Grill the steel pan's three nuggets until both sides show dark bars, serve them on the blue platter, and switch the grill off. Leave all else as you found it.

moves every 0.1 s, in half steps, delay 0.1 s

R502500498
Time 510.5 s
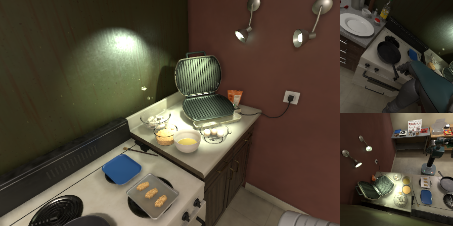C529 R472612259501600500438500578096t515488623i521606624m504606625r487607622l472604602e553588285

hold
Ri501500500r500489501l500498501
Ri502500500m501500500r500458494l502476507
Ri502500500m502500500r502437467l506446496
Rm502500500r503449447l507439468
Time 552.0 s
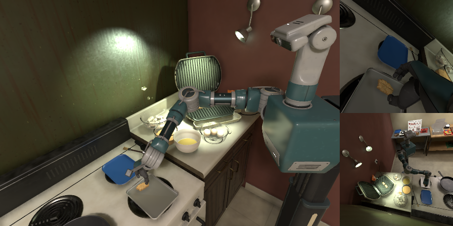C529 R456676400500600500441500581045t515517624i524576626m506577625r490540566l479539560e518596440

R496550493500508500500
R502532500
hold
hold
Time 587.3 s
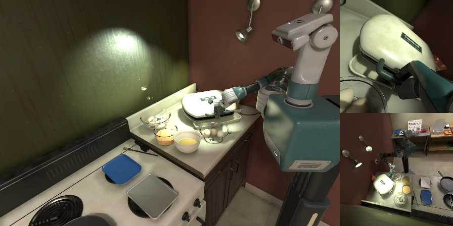C529 R568656505499600505489495599000t515546622i523550624m505544620r490543556l478542551e652590489

hold
hold
Rt497529483i494477486
hold
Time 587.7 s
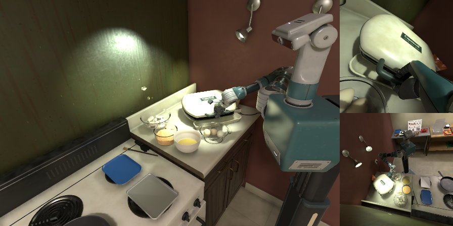C529 R568656505499600505489495599000t515546622i523550624m505544620r490543556l478542551e652590489

hold
hold
hold
hold
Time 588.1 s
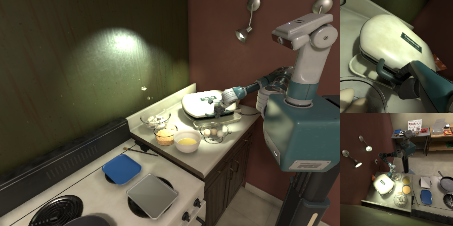C529 R568656505499600505489495599000t515546622i523550623m505544621r490543556l478542551e652590489

hold
hold
hold
hold
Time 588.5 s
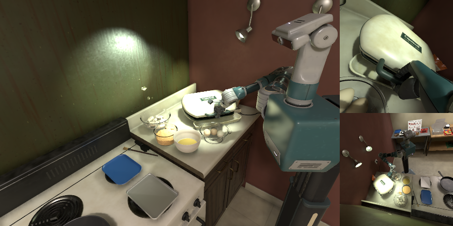C529 R568656505499600505489495599000t515546622i523550623m505544620r490543556l478542551e652590489

hold
hold
hold
hold
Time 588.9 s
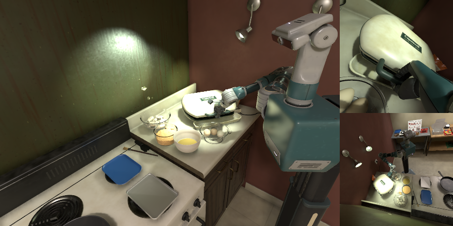C529 R568656505499600505489495599000t515546622i523550623m505544620r490543556l478542551e652590489

hold
hold
hold
hold
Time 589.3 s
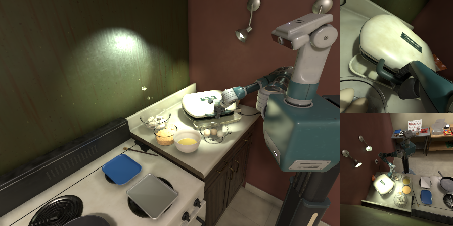C529 R568656505499600505489495599000t515546622i523550623m505544620r490543556l478542551e652590489

hold
hold
hold
hold
